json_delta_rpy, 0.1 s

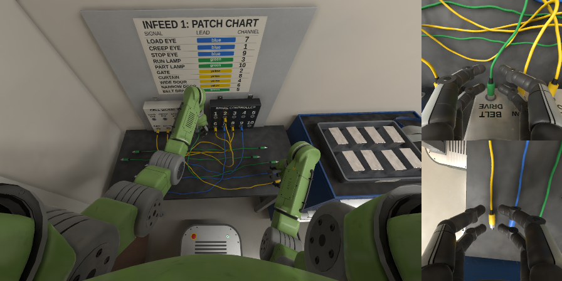R 359 -316 49, -1 3 -100, 98 21 0, 19, tips 19 -17 147, 18 18 147, -18 18 147, -18 -18 147. L 606 66 87, 0 0 -100, -3 100 0, 20, tips 19 18 147, 18 -18 147, -18 -19 147, -18 18 146. Base. Head 0 57. Camera 104 -1 794, 54 0 -84, 0 -100 0

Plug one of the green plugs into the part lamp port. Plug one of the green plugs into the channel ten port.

{"right": {"position": {"x": 3.2, "y": 2.1, "z": 0.1}, "rotation": {"roll": 0.0, "pitch": 0.0, "yaw": -0.3}}, "left": {"position": {"x": -5.9, "y": 3.9, "z": 7.0}, "rotation": {"roll": 0.0, "pitch": 0.0, "yaw": 1.7}, "ring": {"ring_x": 0.0, "ring_y": -1.0, "ring_z": 0.3}}}
